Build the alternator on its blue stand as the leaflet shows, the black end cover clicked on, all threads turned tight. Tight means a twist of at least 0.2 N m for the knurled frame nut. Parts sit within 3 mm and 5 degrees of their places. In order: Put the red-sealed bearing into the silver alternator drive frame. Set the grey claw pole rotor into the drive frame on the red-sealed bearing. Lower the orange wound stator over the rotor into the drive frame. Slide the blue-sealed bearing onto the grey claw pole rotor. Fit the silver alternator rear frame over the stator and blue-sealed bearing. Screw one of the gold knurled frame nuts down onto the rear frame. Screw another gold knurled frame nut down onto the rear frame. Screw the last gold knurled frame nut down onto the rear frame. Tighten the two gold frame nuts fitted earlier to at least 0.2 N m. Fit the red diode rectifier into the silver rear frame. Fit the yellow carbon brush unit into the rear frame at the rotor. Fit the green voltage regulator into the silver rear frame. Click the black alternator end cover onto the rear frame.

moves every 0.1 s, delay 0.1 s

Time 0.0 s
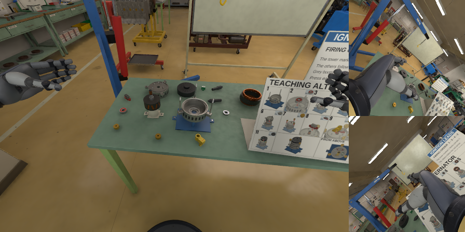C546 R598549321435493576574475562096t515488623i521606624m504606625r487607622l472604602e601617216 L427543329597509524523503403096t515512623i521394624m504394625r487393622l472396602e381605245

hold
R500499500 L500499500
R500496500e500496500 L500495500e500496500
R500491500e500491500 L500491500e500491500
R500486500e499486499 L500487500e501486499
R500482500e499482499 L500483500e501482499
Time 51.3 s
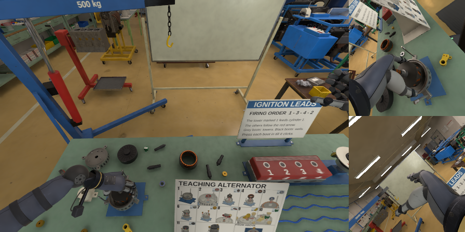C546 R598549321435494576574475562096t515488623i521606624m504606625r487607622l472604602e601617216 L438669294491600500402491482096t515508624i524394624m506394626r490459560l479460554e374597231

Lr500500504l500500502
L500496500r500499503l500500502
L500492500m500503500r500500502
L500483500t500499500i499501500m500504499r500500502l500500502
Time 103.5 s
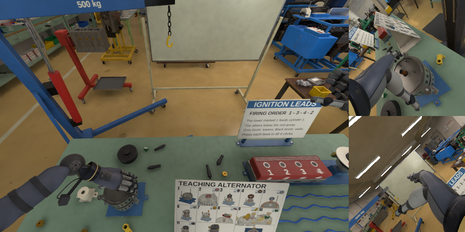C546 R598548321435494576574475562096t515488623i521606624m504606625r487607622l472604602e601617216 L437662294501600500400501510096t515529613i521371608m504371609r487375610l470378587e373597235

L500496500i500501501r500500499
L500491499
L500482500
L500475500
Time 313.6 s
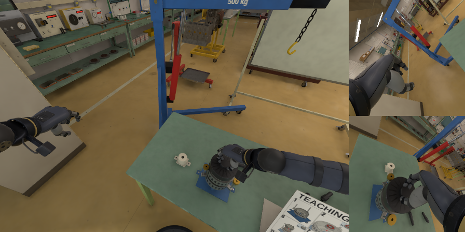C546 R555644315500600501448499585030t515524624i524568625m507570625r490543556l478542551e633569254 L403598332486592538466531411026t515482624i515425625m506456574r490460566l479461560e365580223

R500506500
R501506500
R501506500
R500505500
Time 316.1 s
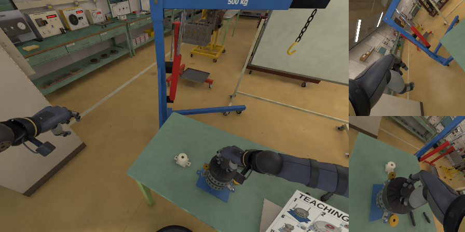C546 R555647315500600501448499585032t515521624i524568625m507570625r490543556l478542551e632571254 L403598332486592538466531411026t515482624i515425625m506456574r490460566l479461560e365580224

R500484499t500497500i500504500m500504500
R501480499t500494500i500509500m500507500r500499502l500499501
R500479499r500500504l501498505
R500480500r500499504l500499504
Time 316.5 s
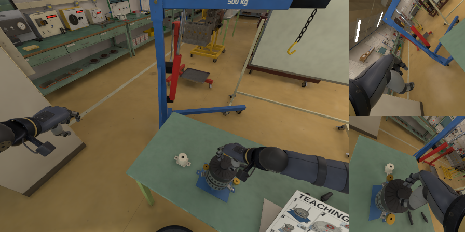C546 R555641314500600501448499585040t515518624i524573625m507574625r490543556l478542551e633568253 L403598332486592538466531411026t515482624i515425625m506456574r490460566l479461560e365580223

R500488500r500498506l501498504
Rm500501500r500498505l500499504
R500500500r500499504l501499504
R500500500
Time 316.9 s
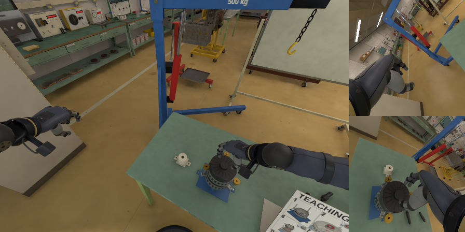C546 R555636315500600501448499585048t515515624i524578625m507578625r490540564l478539557e634566252 L403598332486592538466531411026t515482624i515425625m506456574r490460566l479461560e365580223

R500498500i500501500r500500502
R500487500
R500474500
R500463500
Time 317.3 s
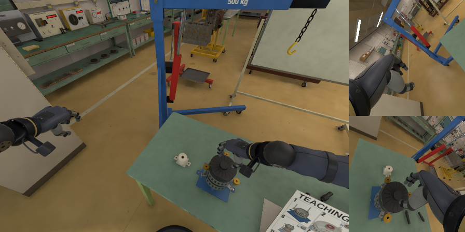C546 R555632315500600501448499585048t515515624i524578625m507578625r490540566l479539559e634565252 L403598332486592538466531411026t515482624i515425625m506456574r490460566l479461560e365580223

R500459500
R500462500
R500470499
R500483499
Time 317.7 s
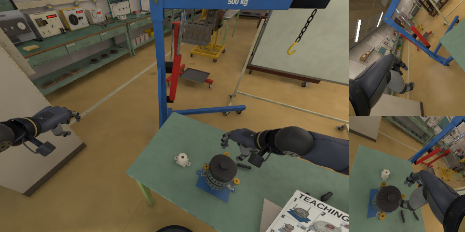C546 R555616315500600501448499585048t515515624i524578625m507578625r490540566l479539559e635560250 L403598332486592538466531411026t515482624i515425625m506456574r490460566l479461560e365580224

R500494500
hold
hold
hold
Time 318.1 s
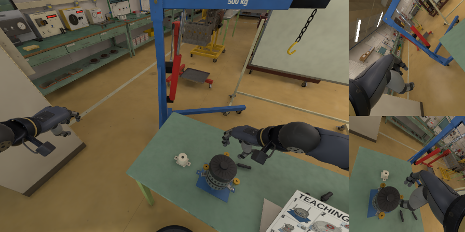C546 R555613315500600501448499585048t515515624i524578625m507578625r490540566l479539559e635558250 L403598332486592538466531411026t515482624i515425625m506456574r490460566l479461560e365580223

hold
hold
hold
hold
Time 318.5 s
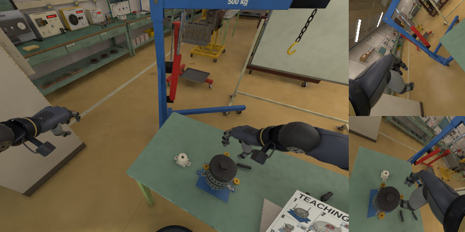C546 R555613315500600501448499585048t515515624i524578625m507578625r490540566l479539559e635558250 L403598332486592538466531411026t515482624i515425625m506456574r490460566l479461560e365580223

hold
hold
hold
hold
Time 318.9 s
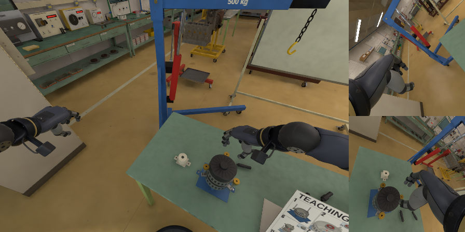C546 R555614315500600501448499585048t515515624i524578625m507578625r490540566l479539559e635558250 L403598332486592538466531411026t515482624i515425625m506456574r490460566l479461560e365580223

done
